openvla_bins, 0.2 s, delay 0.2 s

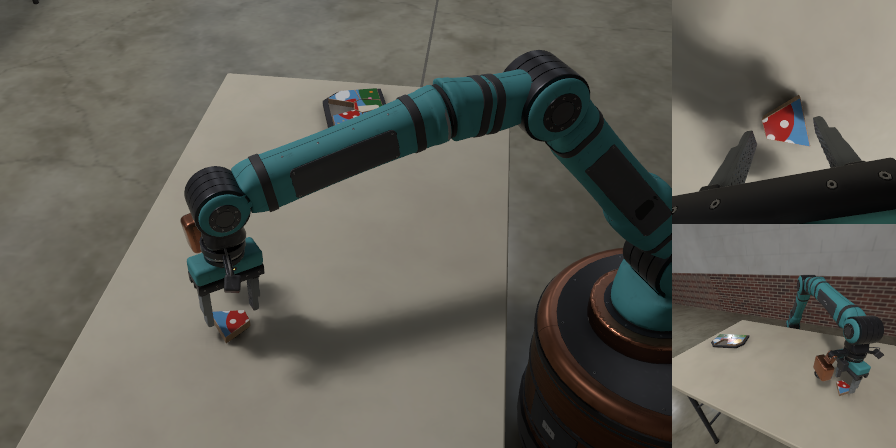R -172 141 1358, 1 78 63, -88 31 -36, 68. Camera 1777, -1 -78 -63

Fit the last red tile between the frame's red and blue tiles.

128 128 128 128 128 128 159
